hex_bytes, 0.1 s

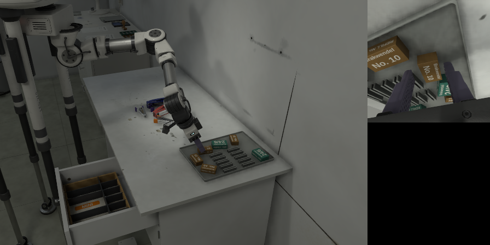R 62 758 1120, 43 89 11, -25 0 97, 44. Base. Camera 942, 0 50 86, 100 0 0

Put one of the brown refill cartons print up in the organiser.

80E80482280080080098E800800800
